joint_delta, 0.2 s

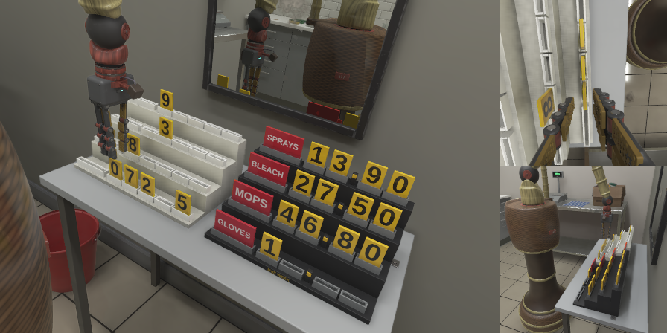R joints -39 35 43 81 1 20 -67, 461 347 858, 1 1 -100, -96 -26 -1, 30. Torso joints 389. Base. Camera 131 -399 1272, 65 58 -49, 71 -69 13

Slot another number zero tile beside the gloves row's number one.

R499513502492500493501500
